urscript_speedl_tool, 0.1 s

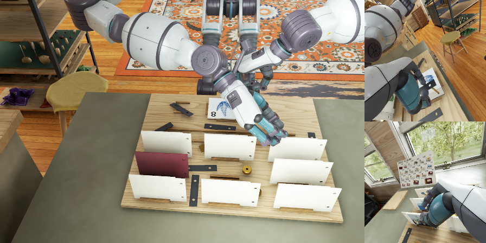R 215 628 601, 77 64 -8, -11 1 -99, 15, tips 21 40 153, 30 77 154, 6 76 154. L 174 681 825, -1 100 -1, 100 1 -6, 6, tips 24 -39 133, 27 -74 136, 9 -55 79. Base. Camera 772, -4 70 71, 100 5 0

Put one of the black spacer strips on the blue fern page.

speedl(in_tool([0.000, 0.000, 0.000, 0.00, 0.00, 0.00]), a=5) # right
rq_move(223) # right
set_thumb([0.000, 0.000, 0.000]) # right
set_index([0.000, 0.000, 0.000]) # right
set_middle([0.000, 0.000, 0.000]) # right
speedl(in_tool([0.001, 0.009, 0.000, 0.10, -0.11, 0.07]), a=5) # left
rq_move(255) # left
set_thumb([0.000, 0.000, 0.000]) # left
set_index([0.000, 0.000, 0.000]) # left
set_middle([0.000, 0.000, 0.000]) # left
set_base([0.000, 0.000, 0.00])
